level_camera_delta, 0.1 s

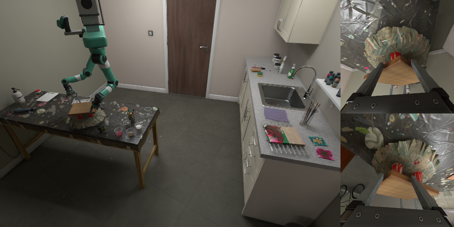R -1009 1055 1659, 37 82 -43, 76 1 66, 79. L -772 1055 1521, -50 82 27, -47 0 -88, 79. Base. Camera 1225, -1 58 81, 100 1 0

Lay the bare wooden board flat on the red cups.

R510513499498499498497 L498512510502500502497 B500500500
